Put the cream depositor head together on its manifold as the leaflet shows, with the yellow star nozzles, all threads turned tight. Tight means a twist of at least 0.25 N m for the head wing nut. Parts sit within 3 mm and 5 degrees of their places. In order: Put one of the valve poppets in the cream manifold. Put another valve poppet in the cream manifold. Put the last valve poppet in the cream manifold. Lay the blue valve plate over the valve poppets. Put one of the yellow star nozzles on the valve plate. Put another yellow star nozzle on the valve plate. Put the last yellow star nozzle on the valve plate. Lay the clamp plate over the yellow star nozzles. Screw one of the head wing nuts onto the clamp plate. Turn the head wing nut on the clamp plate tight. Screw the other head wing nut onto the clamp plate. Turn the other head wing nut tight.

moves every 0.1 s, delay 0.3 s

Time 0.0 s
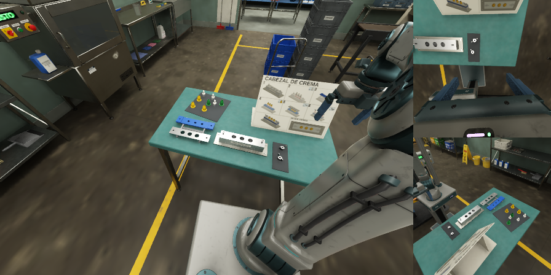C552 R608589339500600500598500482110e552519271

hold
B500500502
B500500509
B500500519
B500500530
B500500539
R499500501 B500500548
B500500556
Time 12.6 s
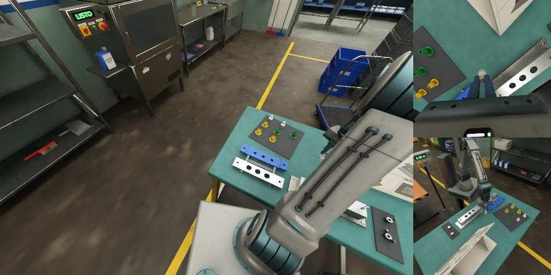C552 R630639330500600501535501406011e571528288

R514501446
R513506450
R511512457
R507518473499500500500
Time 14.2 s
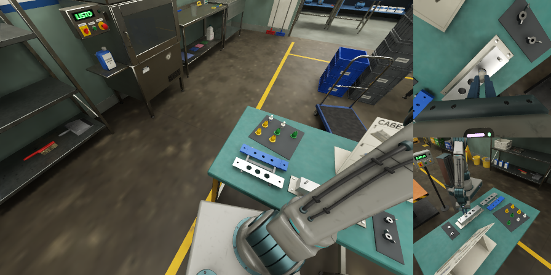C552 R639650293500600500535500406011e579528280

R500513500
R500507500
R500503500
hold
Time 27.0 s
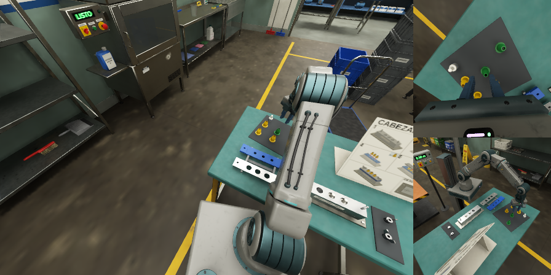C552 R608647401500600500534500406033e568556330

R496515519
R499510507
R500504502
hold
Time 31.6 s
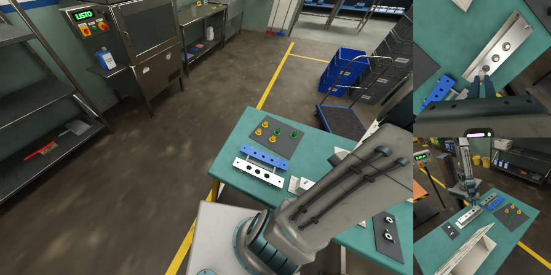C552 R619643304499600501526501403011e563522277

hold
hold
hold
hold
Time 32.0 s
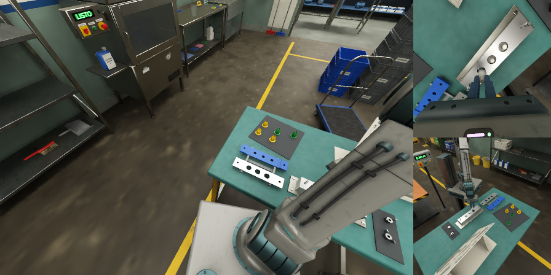C552 R619646303499600500526501404011e565523279

R501504501
R502509502
R502511502
R500511501500500499500
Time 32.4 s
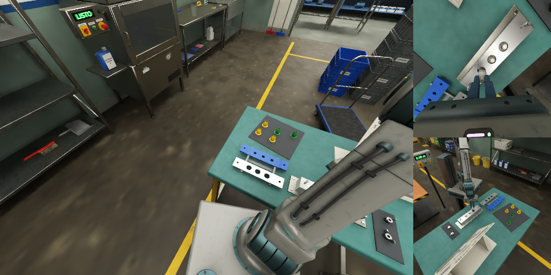C552 R619647303499600500526501404011e565523280

R499513500
R500517500
R501518500
R500514500
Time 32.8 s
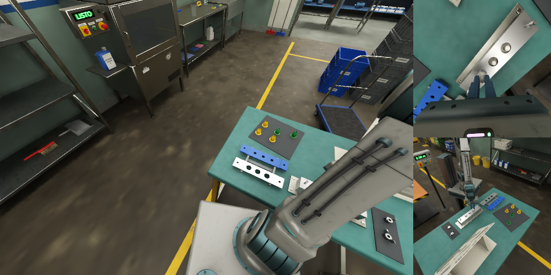C552 R620652304500600500526500403011e568525282

R499508500
hold
hold
R500501500500500500513
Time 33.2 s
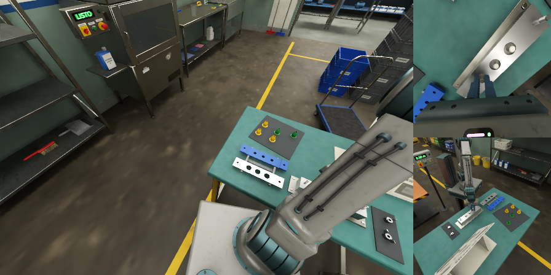C552 R620657304500600500526500403011e572527285

hold
hold
hold
hold
hold
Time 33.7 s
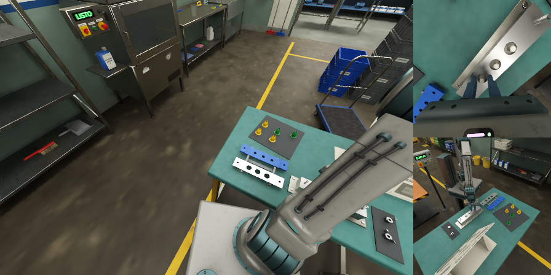C552 R620658304500600501526500403024e572527285

R500486500
R499473502500500500505
R491466509500504500500
R481471519500508501510
R471484531500514501500
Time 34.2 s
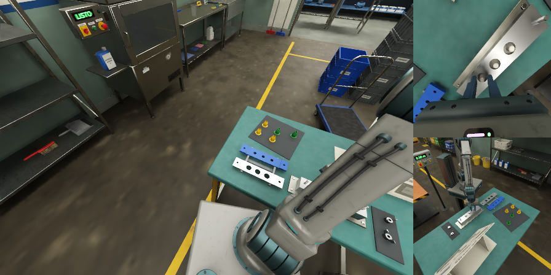C552 R619653304500600501526501403029e568525283

R463496539500518500509
R459503543500520500500
R458504543500520500509
R458504543500519501500
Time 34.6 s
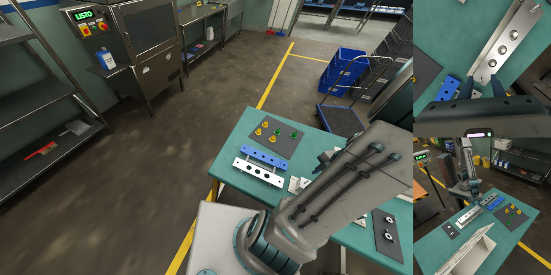C552 R609645315500600500509500400048e559522281

R459505543500519501509
R460508542500519500500
R461510540501520500509
R463513538501520500500
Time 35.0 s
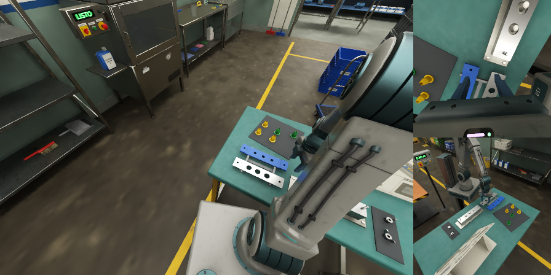C552 R592647333500600500482500402066e554523288

R467515534501518501500
R477519523500512500500
R488519512500506500500
R496512505
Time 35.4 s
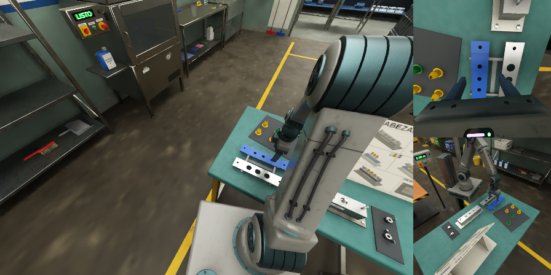C552 R577652348500600500456500410075e548527298

hold
R500500500
hold
R500502499
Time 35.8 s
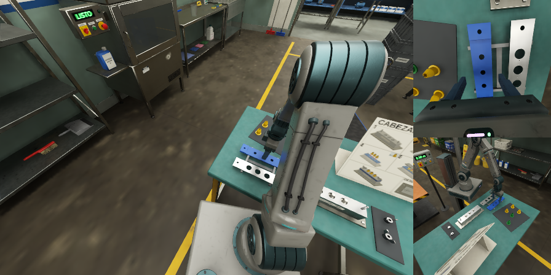C552 R574657352500600500451500413075e547530304

R500508499
R500515498500501500500
R499520499
R499521499
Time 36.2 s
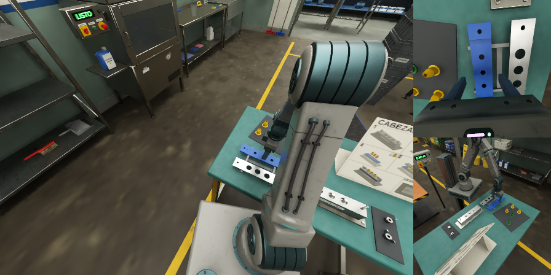C552 R574658352500600500451500413075e547530305

R500518499
R500513500
R500506500
hold
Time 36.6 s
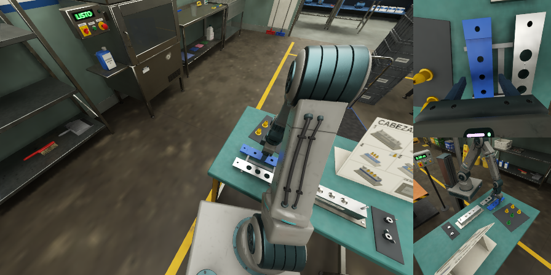C552 R574666351500600500450500413075e549534310

hold
R500500500500500500465
hold
hold
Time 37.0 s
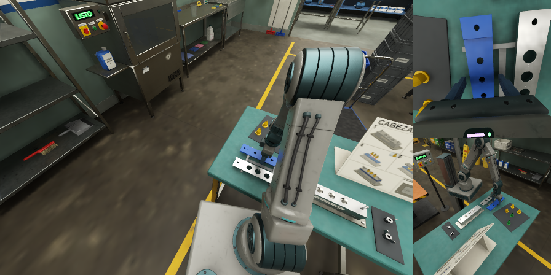C552 R574668351500600500450500413075e549534311

hold
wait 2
R500490500
R500478500
R500464500
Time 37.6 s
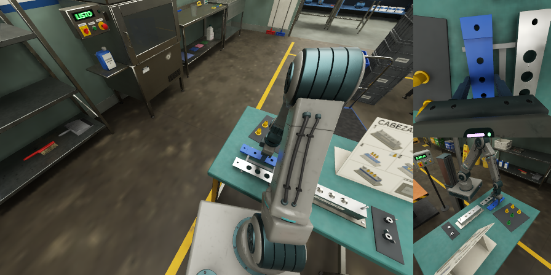C552 R574668351500600500450500413054e549534311

R502456498
R512457491
R524464483
R536479475500500501500
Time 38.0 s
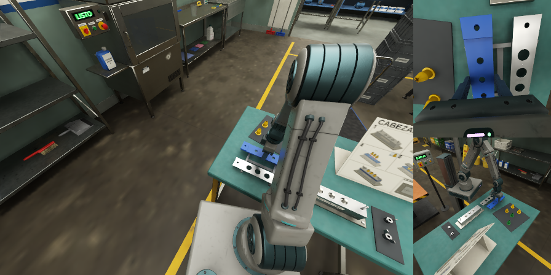C552 R574658351500600500450500413054e546529302

R543492470
R546500467
R546502467
R546501467
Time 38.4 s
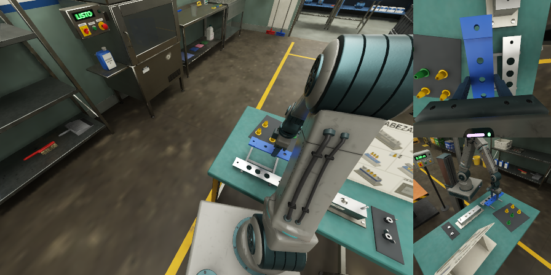C552 R584646344499600501450500413054e550524292

R545501468
R545501468
R545501467
R543501469
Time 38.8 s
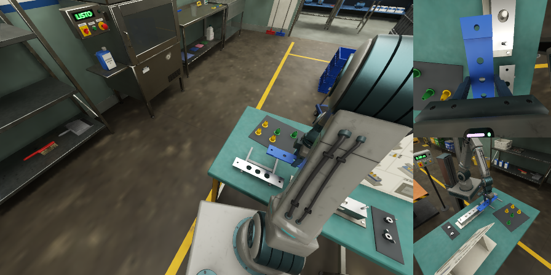C552 R601646332499600501451500413054e555524290

R540500472
R531501477
R522500484
R511500492
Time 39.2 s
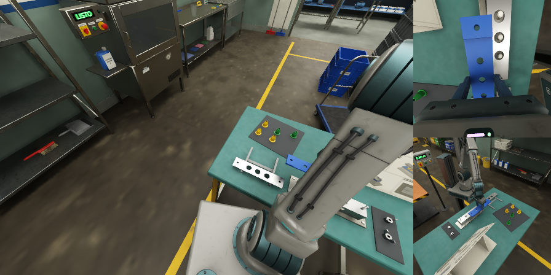C552 R621647317499600501451500413054e566526290

hold
hold
hold
hold
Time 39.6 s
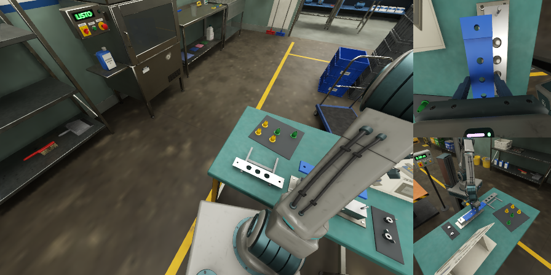C552 R628647311499600501450500413054e569527290

R501499489
R502499477
R503499470
R502500471
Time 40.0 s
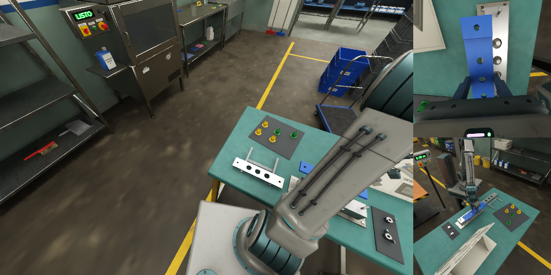C552 R628647311499600500450500413054e569527289

R502502479
R501505487
R500508495
R500509499
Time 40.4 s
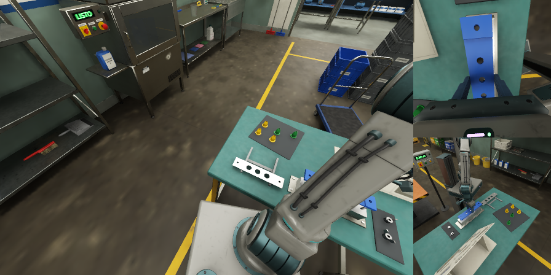C552 R629647299499600501450500413054e570526284

R500509500
R500510499
R500513500
R500514500
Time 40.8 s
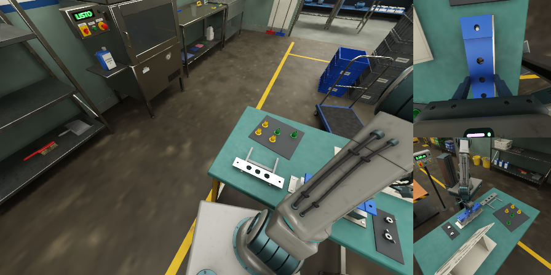C552 R629651298499600500450500413054e572527286

R500513500
R500511500
R500506500
hold
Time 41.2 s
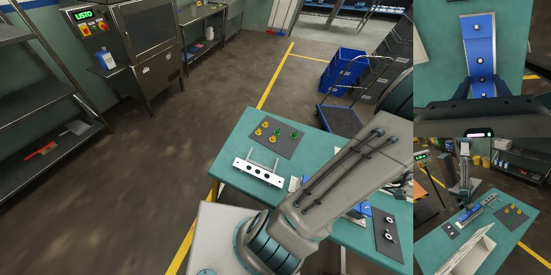C552 R629656298499600500450500413054e575529288

hold
R500501500500500500516
hold
hold
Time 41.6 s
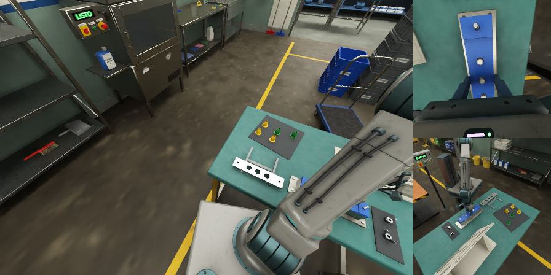C552 R629658298499600501450500413054e576530288

hold
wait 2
R500487500
R499474502500500500497
R494466513
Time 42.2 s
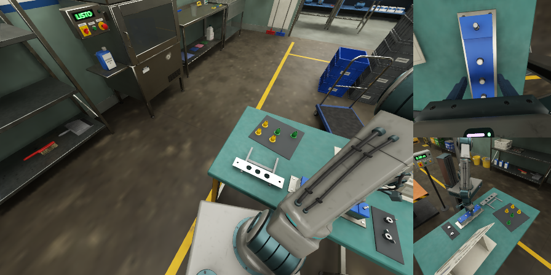C552 R629658298499600501450500413070e576530289

R488469526500500500497
R483481541
R479494549500500500497
R478502553
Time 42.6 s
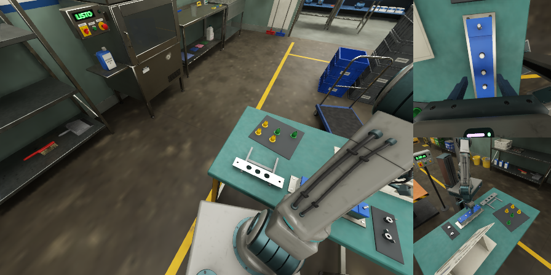C552 R627646303500600501450500413064e568525285

R478503554500500500496
R477502554
R477502554500500500496e494507520
R477503553
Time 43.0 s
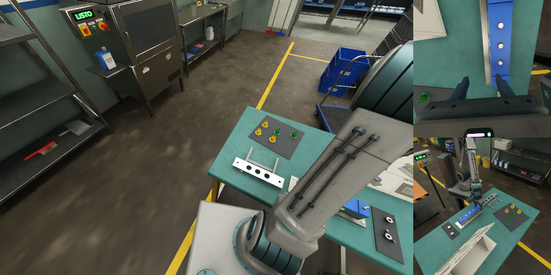C552 R619645324500600500450500413057e563526292

R478503553500500500497
R477503553
R477503554501500500496
R477503553
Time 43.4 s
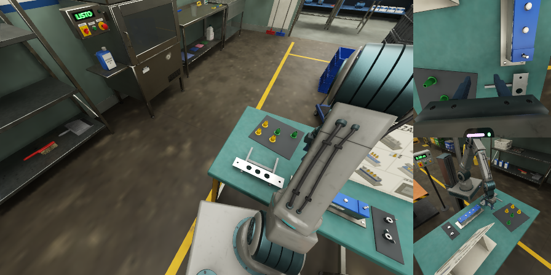C552 R610646345500600500450500413050e560530301

R478504552501500500497
R479506550
R481508546
R487513532
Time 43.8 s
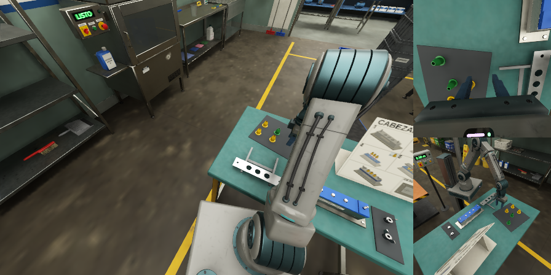C552 R601648367500600500450500413043e557536312

R493516517
R498511506
hold
R500500500
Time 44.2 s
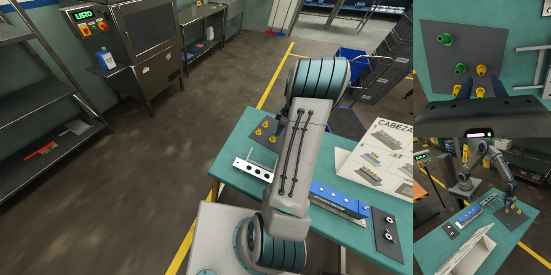C552 R595653381500600500450500413043e556543321

hold
R500502499
R500510499
R500519499
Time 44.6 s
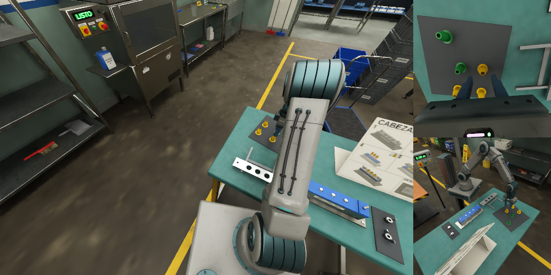C552 R595654382500600501450500413043e556544322

R500526499499500500500
R500527499
R500523500
R500517500
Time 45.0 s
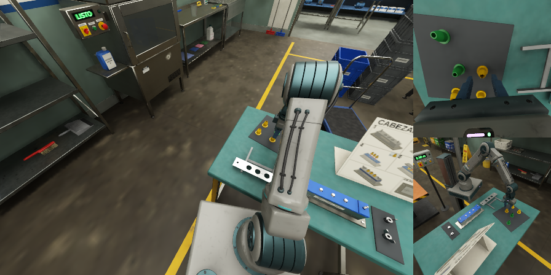C552 R595660381500600500450500413043e556546324

R500509500
R500503500
hold
R500500500500500500475
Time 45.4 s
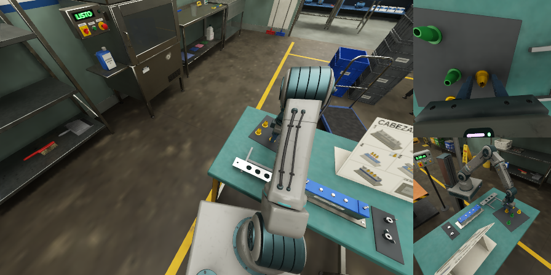C552 R595668381500600500450500413043e558550327

hold
hold
hold
hold
R500500500500500500494
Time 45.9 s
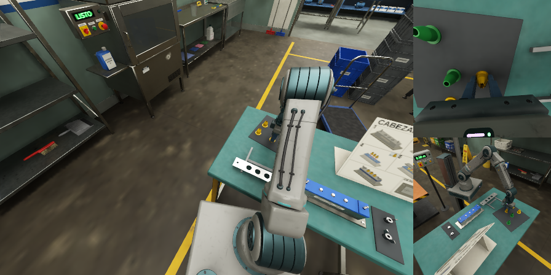C552 R595668381500600500450500413023e558550328

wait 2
R500488500
R500474500
R501459499
R502453495
R508456484
R515465470
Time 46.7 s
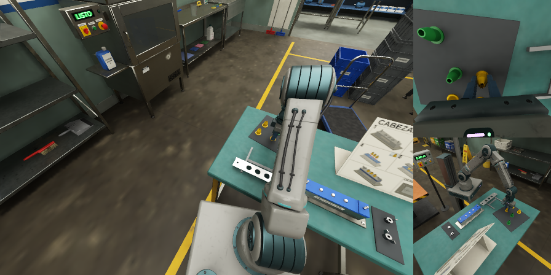C552 R595663381500600500450500413023e557548325

R521480459
R524492453
R525500451
R526501450
